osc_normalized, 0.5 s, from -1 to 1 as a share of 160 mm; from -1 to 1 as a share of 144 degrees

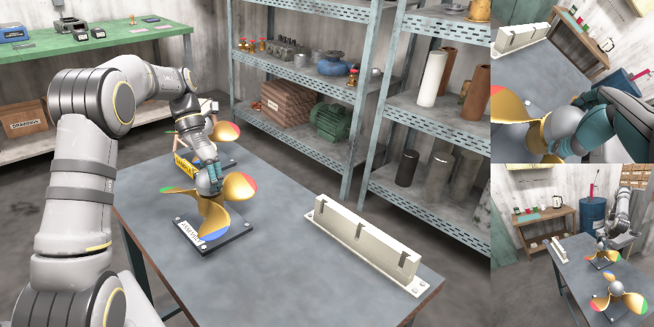R 393 224 135, 0 0 -100, -16 -99 0, 52, tips 16 5 105, 19 70 106, 4 70 106. Base. Camera 64 -340 589, 51 67 -53, 79 -61 -1

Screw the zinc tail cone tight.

[-0.002, 0.006, 0.000, -0.001, 0.000, 0.413, -0.57, -0.010, -0.049, 0.000, 0.000, 0.053, 0.000, -0.001, 0.046, 0.000, 0.000, 0.000, 0.000]
